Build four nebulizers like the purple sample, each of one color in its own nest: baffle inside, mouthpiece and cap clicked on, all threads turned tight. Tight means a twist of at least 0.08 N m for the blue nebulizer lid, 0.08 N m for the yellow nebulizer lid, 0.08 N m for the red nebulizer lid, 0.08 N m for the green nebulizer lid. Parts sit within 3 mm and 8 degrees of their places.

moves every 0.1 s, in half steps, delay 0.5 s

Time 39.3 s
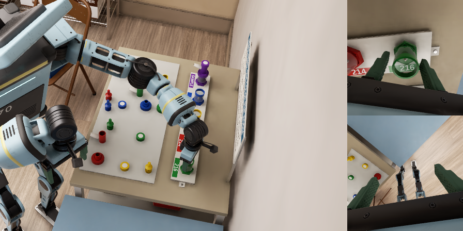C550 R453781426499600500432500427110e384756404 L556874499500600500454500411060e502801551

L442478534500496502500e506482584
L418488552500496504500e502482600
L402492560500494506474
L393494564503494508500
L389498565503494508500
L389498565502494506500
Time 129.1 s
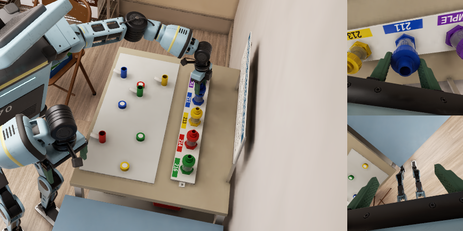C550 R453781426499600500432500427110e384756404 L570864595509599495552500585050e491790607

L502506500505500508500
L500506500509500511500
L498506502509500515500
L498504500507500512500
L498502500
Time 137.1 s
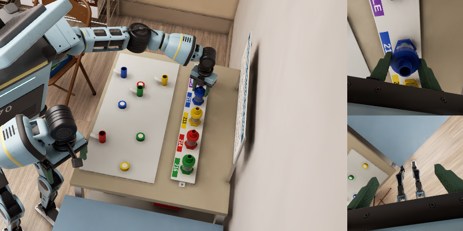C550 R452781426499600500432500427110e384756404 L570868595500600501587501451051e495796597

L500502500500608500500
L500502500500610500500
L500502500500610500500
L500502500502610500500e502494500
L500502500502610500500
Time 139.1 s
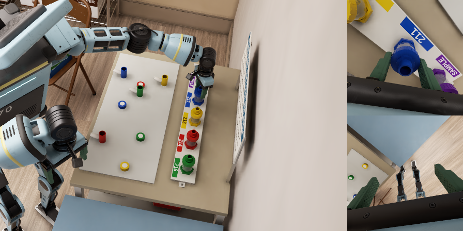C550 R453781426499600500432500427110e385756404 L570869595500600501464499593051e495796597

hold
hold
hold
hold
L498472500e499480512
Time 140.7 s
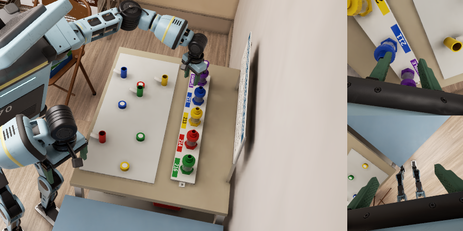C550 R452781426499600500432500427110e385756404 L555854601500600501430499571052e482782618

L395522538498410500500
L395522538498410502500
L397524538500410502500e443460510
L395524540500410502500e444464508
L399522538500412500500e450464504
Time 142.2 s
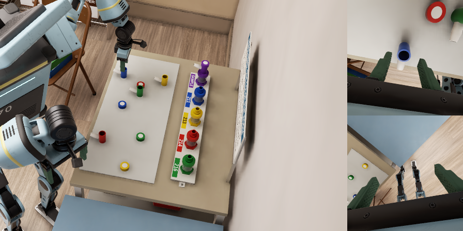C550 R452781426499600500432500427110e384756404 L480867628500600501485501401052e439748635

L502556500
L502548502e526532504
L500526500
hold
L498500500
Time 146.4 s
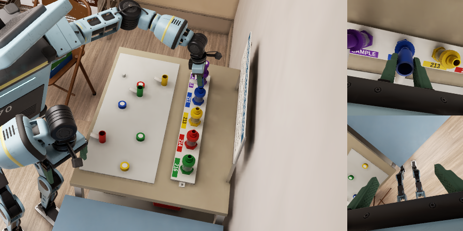C550 R453781426499600500432500427110e385756404 L569851595521598497483501401029e484783616

L506504500
L508504499500500506500
L506506500501500516500
L504508500504500526500
L502508500506500532500
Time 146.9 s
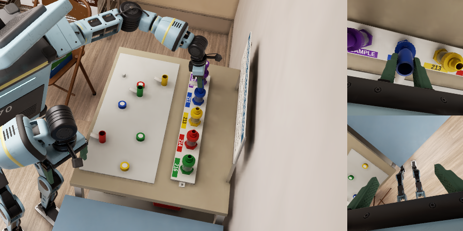C550 R453781426499600500432500427110e385756404 L569854595520598498486501401029e485784615

L500506498504500524500
L500506498503500512500
hold
hold
hold
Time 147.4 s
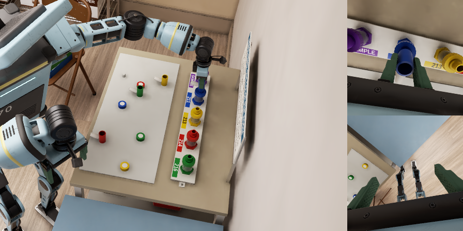C550 R452781426499600500432500427110e385756404 L571855595507600500485501401029e490790608

L500516500
L500528500
L500534500500500498500
L500536500
L500532502
hold
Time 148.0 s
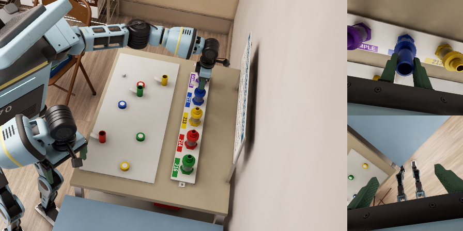C550 R452781426499600500432500427110e385756404 L570856595498600501486501401029e495793599

hold
L502530500
hold
hold
L502514502
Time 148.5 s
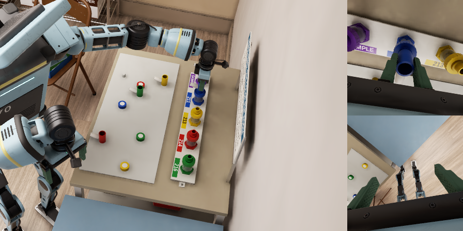C550 R452781425500600500432500427110e384756404 L570859595500600501486501401029e495794599

L502502502500500502517e500490502
L500500502
hold
hold
hold
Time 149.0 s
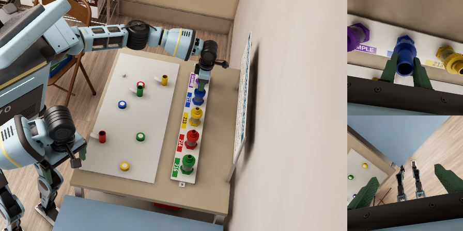C550 R452781425500600500432500427110e385756404 L570859595500600501486501401029e495794599

hold
hold
L498470500
L494440504500500500506
L477436516
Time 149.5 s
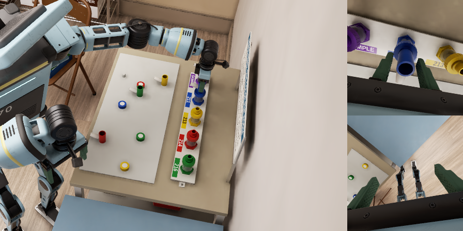C550 R452781426499600500432500427110e385756404 L570858595499600501486501401046e495793599

L458456527
L433492545
L414528555500502500500
L404552559
L404564559
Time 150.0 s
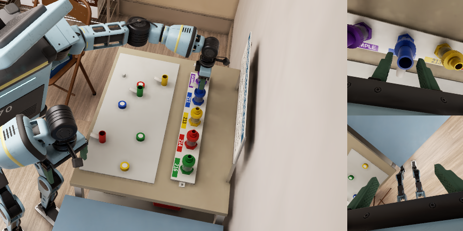C550 R453781426499600500432500427110e385756404 L570854595499600501486501401047e494790601

L406568559e441454545
L412564557
L427552548
L446538534
L471520516
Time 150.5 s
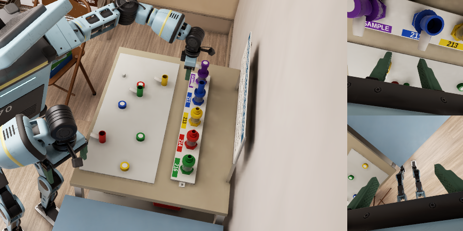C550 R452781426499600500432500427110e385756404 L552852607500600502485501401052e479778621

L490506507
hold
hold
L502524500
L502548500500502500500
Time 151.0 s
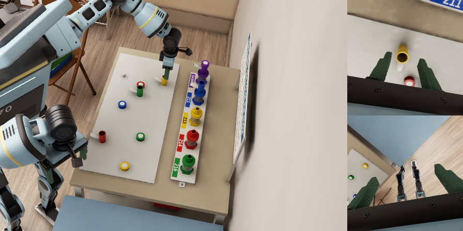C550 R452781426499600500432500427110e384756404 L531867620499600501485501401052e468769629

L500556500
L500548500
L500528500
hold
hold
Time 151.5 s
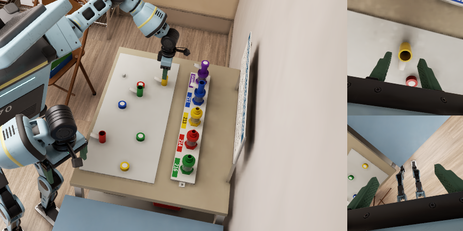C550 R452781426499600500432500427110e384756404 L530869621499600501485501401052e468770629

L500500500500500500466
hold
hold
hold
hold
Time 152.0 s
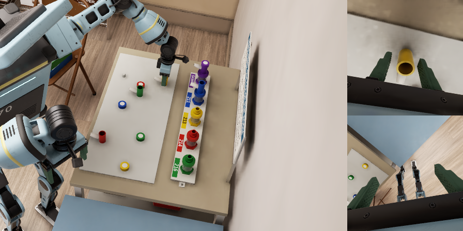C550 R452781426499600500432500427110e384756404 L530879621499600501484501401052e472774627

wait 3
L500476498
L500456498
L505450492500500498500
L514458477
L530460450500500494500
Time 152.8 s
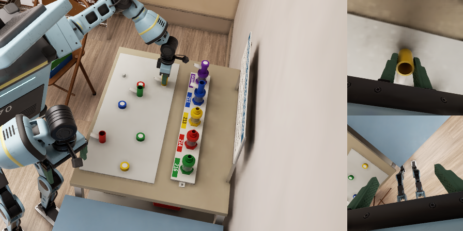C550 R452781426499600500432500427110e384756404 L530879621499600501484501401029e472774627

L544460424497500492500
L553460410497502490500
L555460406497502490500
L557462401499500490500
L559464401499500488500
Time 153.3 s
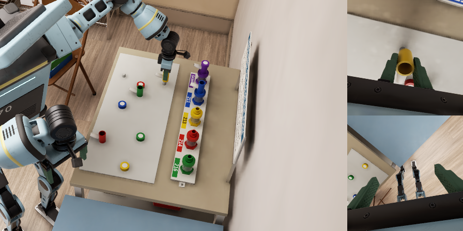C550 R452781426499600500432500427110e384756404 L531869619500600501484501401029e469770628

L559468401497500488500
L557468403497500490500
L555470406499502490500
L551476410499502490500
L541490429499500492500
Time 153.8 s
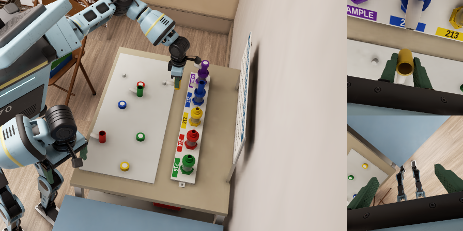C550 R452781426499600500432500427110e384756404 L543860598508600499483500401029e475774624

L528502452500500494500
L514506477
L504502494498500498500
hold
hold
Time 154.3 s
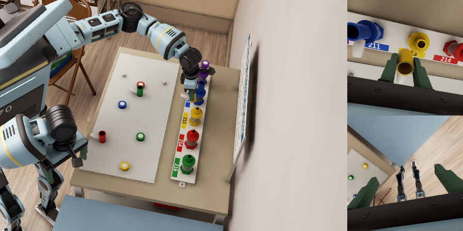C550 R452781426499600500432500427110e384756404 L560851570518598498483501402029e487786613

L500508500
L500516500
L500516500
L502510500
L504506498e504496496
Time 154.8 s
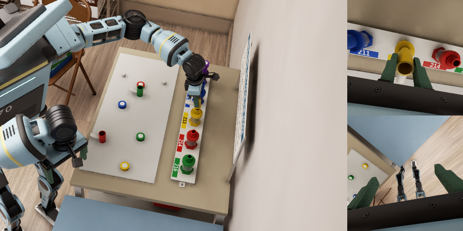C550 R452781426499600500432500427110e384756404 L564852563521598497483500401029e490789608

L506504498
L506502500502504506500
L504504500503506516500
L504508500506504528500
L504510500507502534500
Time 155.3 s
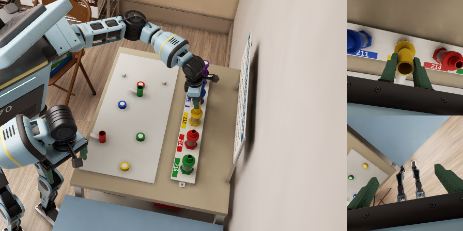C550 R453781426499600500432500427110e384756404 L564854563521598497483500401029e490790608

L502506498506500524500
hold
hold
hold
hold
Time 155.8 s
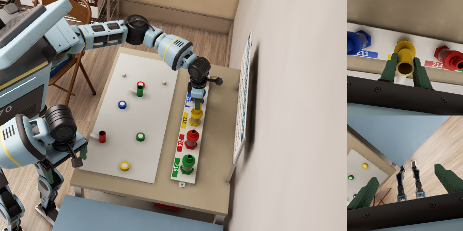C550 R452781426499600500432500427110e385756404 L565856563509600498480500402029e494792601

L500516500
L500528500
L500536502
L500538502
L500538502
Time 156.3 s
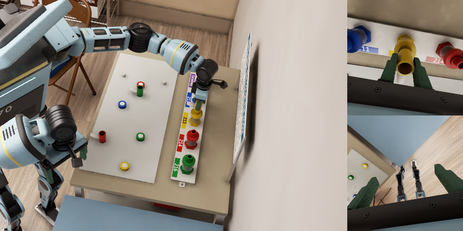C550 R452781426499600500432500427110e385756404 L565856563499600501480501402029e497794595

hold
hold
hold
L500514502
L500502502500502500517
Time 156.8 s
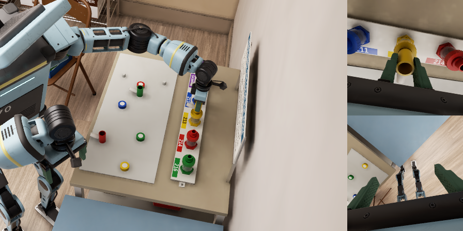C550 R452781426500600500432500427110e385756404 L565858563500600500480500402029e497795594

L500500502
hold
hold
hold
hold
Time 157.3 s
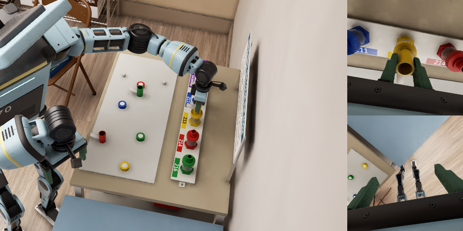C550 R452782425499600500432500427110e385757404 L565859563499600501480501402029e497795594

hold
L500476500
L494452502500498500506
L473448516
L450466530
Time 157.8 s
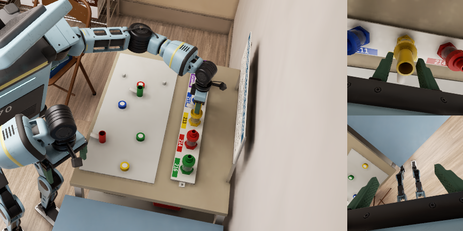C550 R452781426499600500432500427110e385756404 L565859563499600501479501402046e497795595

L425488546500498500500
L408508555
L400524558500498502500
L398532558500498502500
L400538558e432442561
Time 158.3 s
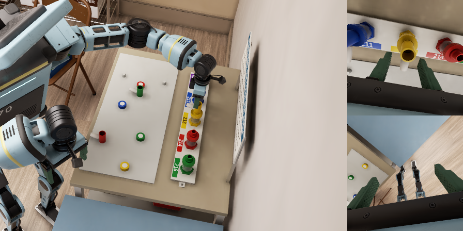C550 R452781425499600500432500427110e385756404 L562850565500600501480501402052e495792599

L402538556498496502500
L402538556
L400540558500498500500
L404538555500498500500
L410534553e448464522
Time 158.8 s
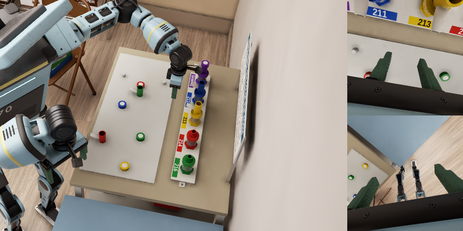C550 R452781426499600500432500427110e385756404 L537854579500600501482501402052e479778621

L427528542500498502500
L448520530
L473510516
hold
hold
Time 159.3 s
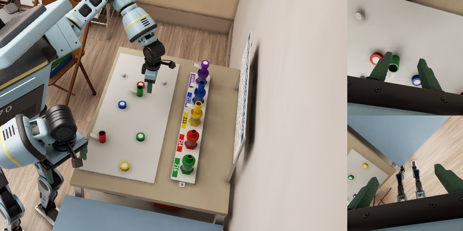C550 R452781426499600500432500427110e384756404 L510864594500600501484501401052e463764631

hold
L500526500
L500548500
L500556500
L500548500
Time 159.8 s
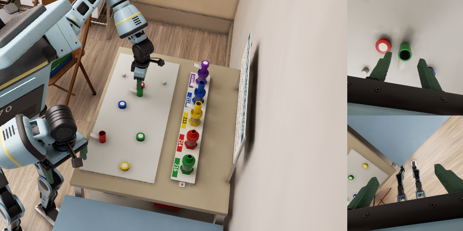C550 R452781426499600500432500427110e384756404 L501867599499600501485500401052e456760633

L500530500
hold
hold
L500500500500500500466
hold
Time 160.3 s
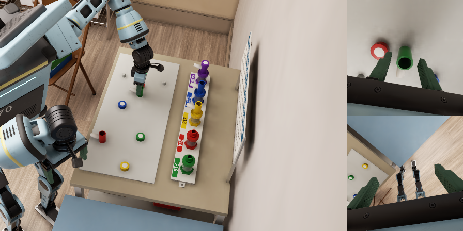C550 R453781426499600500432500427110e384756404 L501875599499600501485500401052e461763632

L500500500
hold
hold
hold
hold
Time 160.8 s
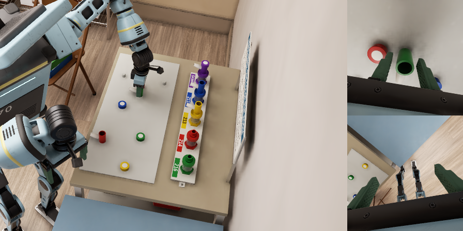C550 R452781426499600500432500427110e384756404 L501879600499600501485500401041e463765631

hold
L500476500
L502452498
L507444485500500498500e475482510
L518452467e490496505
L533460437500502496500e514514495
L545466410498502496500e535530487
L554470396498500494500
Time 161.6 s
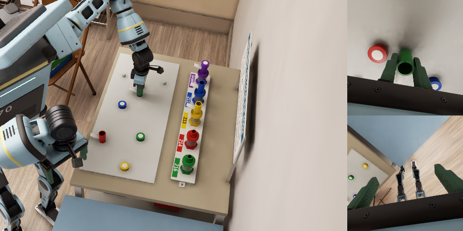C550 R453781426499600500432500427110e384756404 L501879600499600501485500401029e462764631

L556474393499500492500
L554482394499500492500
L556482393499500492500
L556484393500500494500
L556484391498502494500
